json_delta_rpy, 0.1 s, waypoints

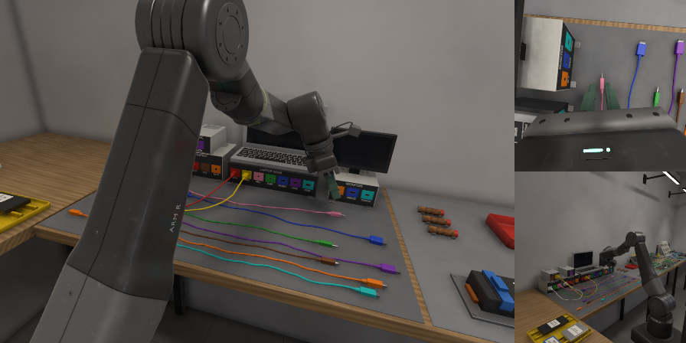R 680 -81 69, 20 -38 -90, -89 -46 0, 18. Base. Camera 27 -227 392, 79 46 -40, 53 -85 6

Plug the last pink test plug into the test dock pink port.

{"arm": {"position": {"x": -0.4, "y": -2.3, "z": -12.3}, "rotation": {"roll": 0.0, "pitch": 0.0, "yaw": 0.5}}, "base": {"forward": -0.1, "left": -0.2, "turn_left": 0.0}}
